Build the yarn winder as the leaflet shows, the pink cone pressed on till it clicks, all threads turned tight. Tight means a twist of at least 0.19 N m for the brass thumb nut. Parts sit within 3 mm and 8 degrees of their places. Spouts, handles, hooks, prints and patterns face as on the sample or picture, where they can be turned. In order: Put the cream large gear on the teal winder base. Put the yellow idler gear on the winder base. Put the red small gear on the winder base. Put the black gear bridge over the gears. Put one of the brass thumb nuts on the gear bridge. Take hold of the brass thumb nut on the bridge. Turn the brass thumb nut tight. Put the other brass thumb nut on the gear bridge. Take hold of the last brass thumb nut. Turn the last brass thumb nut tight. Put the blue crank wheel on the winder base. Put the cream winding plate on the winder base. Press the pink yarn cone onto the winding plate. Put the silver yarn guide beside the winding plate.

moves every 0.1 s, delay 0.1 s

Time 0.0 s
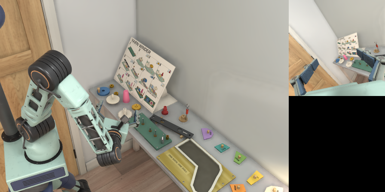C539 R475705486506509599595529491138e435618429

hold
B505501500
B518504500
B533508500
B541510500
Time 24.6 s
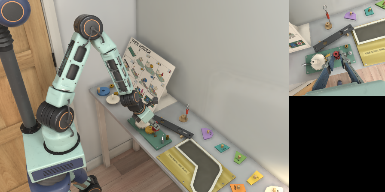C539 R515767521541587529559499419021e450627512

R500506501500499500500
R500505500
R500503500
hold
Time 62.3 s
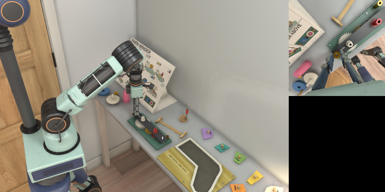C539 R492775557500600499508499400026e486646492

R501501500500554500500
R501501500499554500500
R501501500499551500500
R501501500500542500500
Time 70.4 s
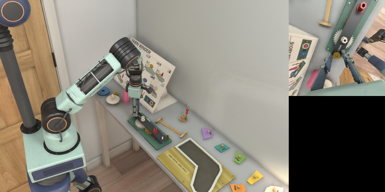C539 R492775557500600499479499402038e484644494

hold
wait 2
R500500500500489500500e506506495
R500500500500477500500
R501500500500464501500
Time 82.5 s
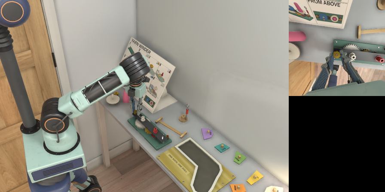C539 R492775557500600499580499440025e493654487

R503500501500554500500
R503500501500554500500
R503500500500553500500e490490510
R503501500499554500500
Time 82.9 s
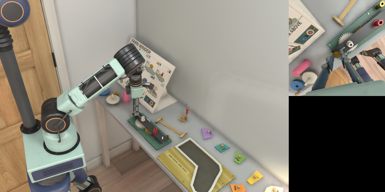C539 R492775557499600499512499401025e488648491

R503501500499553500500
R503501499499553499500
R503501499499553499500
R502501499499543500500
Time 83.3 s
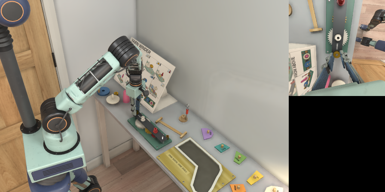C539 R492775557499600499436499423025e482643496

R502501498499530500500
R502501498499518500500
hold
hold
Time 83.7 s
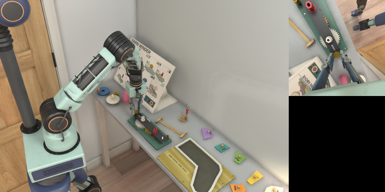C539 R492775557499600499409499459025e479641499

R501501499499503499512
hold
R501500499
R500500500500500500500
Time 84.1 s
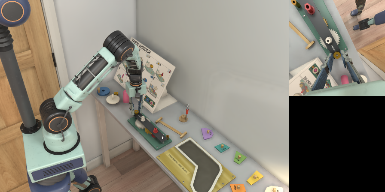C539 R493775557500600498408499462036e478640500

R500500500
hold
hold
R499493500
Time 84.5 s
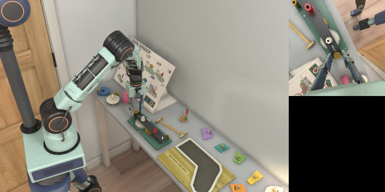C539 R493775557500600498408499462037e478640500

R498487502500497500500
R493485511500484500500
R487487522500471500504
R484490528500464500500
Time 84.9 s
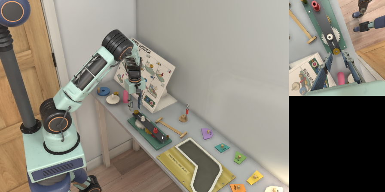C539 R491770560500600499415499447037e477639499

R483492529500460500500
R483494529500460500500
R482495529500460501500
R482495529500460501500e506518512
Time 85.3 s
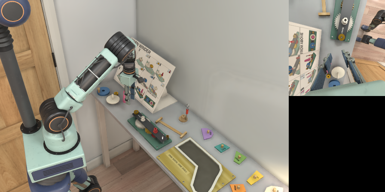C539 R483767573500600498460498408041e479643503

R483494529501460500500e505518513
R483494528501461500500
R482494530501459500500
R482495530500460500500
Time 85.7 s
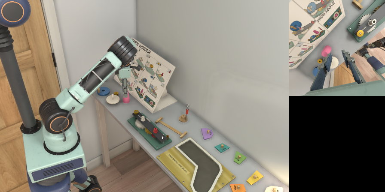C539 R476764586500600498521498402041e481651510

R483495529500460500500
R482495529501459500500
R483497528501461500500
R483503529501461500500
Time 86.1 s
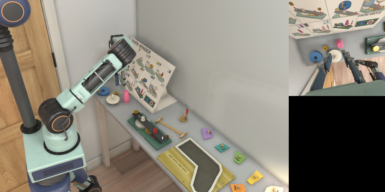C539 R468762600501600498574498433041e479659519

R483511528500461500500
R486525522500469500500
R491535515501479500500
R496531508501489500500
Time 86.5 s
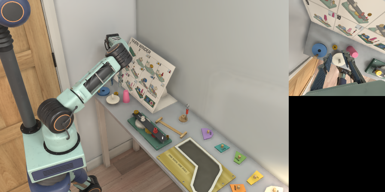C539 R462770611501600498597499478041e475670529

R499520503501496500500
R500508500
hold
hold
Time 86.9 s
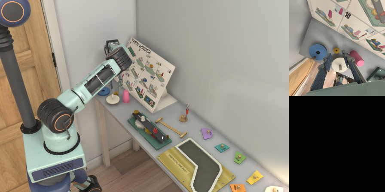C539 R461777612501600498599499485041e475676532

hold
R500505501500501500500
R500511502500502500500
R500519503500502500500
R500522503
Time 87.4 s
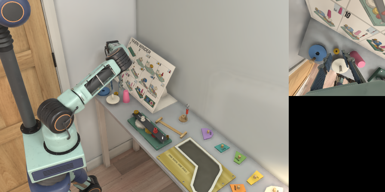C539 R461779612501600499599499483041e475677533

R500519501
R500512500
R500505500
hold
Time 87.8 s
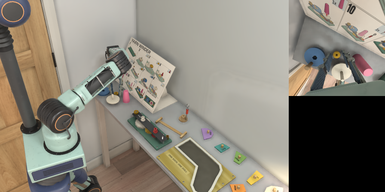C539 R461787613501600498598499482041e474682534

R500500500
hold
R500500500500501500476
hold
hold
